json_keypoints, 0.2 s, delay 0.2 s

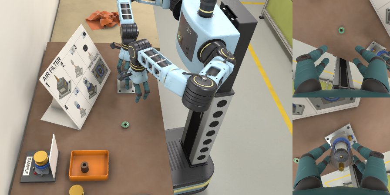R 354 -95 115, 0 0 -100, -62 -79 0, 52, tips 19 -34 131, 19 35 131, -19 34 131, -19 -34 131. L 370 155 205, 0 0 -100, 27 -96 0, 65, tips 19 41 131, 19 -40 131, -19 -40 131, -19 40 131. Base. Camera 629 1024 1109, -23 -66 -72, -96 25 8
{"right": {"points": [354.0, -95.1, 234.6, 376.4, -66.3, 114.7, 331.8, -123.4, 114.6], "thumb": [18.7, -34.1, 131.0], "index": [18.6, 34.6, 131.1], "middle": [-18.6, 34.4, 131.2], "ring": [-18.6, -34.0, 131.1]}, "left": {"points": [370.3, 155.3, 325.1, 381.9, 114.2, 205.1, 358.5, 196.0, 205.0], "thumb": [18.6, 41.0, 131.0], "index": [18.6, -40.3, 131.0], "middle": [-18.6, -40.4, 131.1], "ring": [-18.6, 40.3, 130.9]}, "base": [0.0, 0.0, 0.000]}

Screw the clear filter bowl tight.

{"right": {"points": [353.7, -94.9, 234.1, 353.3, -64.5, 114.2, 353.8, -125.1, 114.1], "thumb": [18.7, -31.3, 131.5], "index": [18.6, 31.5, 130.8], "middle": [-18.6, 31.4, 130.8], "ring": [-18.6, -32.1, 130.7]}, "left": {"points": [370.3, 155.3, 325.1, 381.9, 114.1, 205.1, 358.5, 196.2, 205.0], "thumb": [18.6, 41.2, 131.0], "index": [18.6, -40.7, 131.0], "middle": [-18.6, -40.6, 131.1], "ring": [-18.6, 40.6, 130.9]}}
